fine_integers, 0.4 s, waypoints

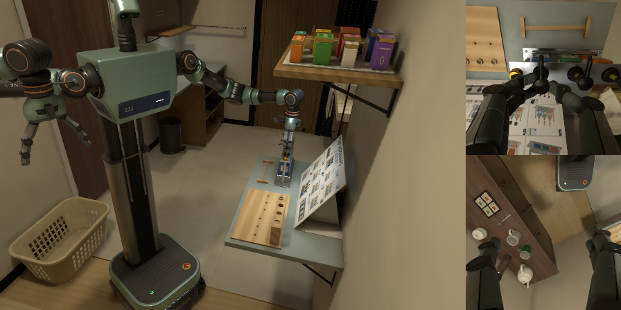R 331 -394 491, 0 0 -100, 0 100 0, 126, tips 0 -75 146, 12 74 147, -12 74 147. L 461 538 205, 0 0 -100, -43 90 0, 14, tips 0 15 144, 12 -17 146, -12 -16 146. Base. Camera 1116 -590 882, -58 64 -51, 73 68 3
33106,-39448,49053,1,-31398,-3,12610,0,-7489,14559,1151,7364,14674,-1152,7364,14674,46095,53792,20542,6973,-30587,1,1366,0,1454,14358,1152,-1663,14604,-1151,-1581,14572,0,0,0

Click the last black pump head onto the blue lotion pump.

33157,-39514,49034,0,-31408,-8,12610,0,-7487,14560,1152,7360,14675,-1151,7360,14675,46095,53792,19142,6976,-30600,-1,50,0,-1544,12509,1151,1132,13309,-1151,1003,13298,58,-30,-2
